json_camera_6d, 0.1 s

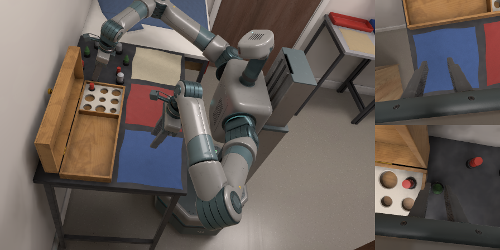R -418 -227 1386, -46 56 69, -2 -78 63, 32. L -116 49 1082, -46 56 69, -2 -78 62, 45. Base. Camera 1054, 23 -61 -76
{"right": {"position": [-0.418, -0.227, 1.386], "rotation": [-0.888, -0.271, -0.372, -0.024, -0.780, 0.625], "gripper": 0.032}, "left": {"position": [-0.116, 0.049, 1.082], "rotation": [-0.889, -0.272, -0.369, -0.018, -0.784, 0.620], "gripper": 0.045}, "base": [0.000, 0.000, 0.000]}

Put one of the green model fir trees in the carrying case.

{"right": {"position": [-0.421, -0.220, 1.395], "rotation": [-0.888, -0.270, -0.373, -0.025, -0.781, 0.625], "gripper": 0.032}, "left": {"position": [-0.116, 0.049, 1.082], "rotation": [-0.888, -0.272, -0.369, -0.018, -0.784, 0.620], "gripper": 0.045}, "base": [0.000, 0.000, 0.000]}
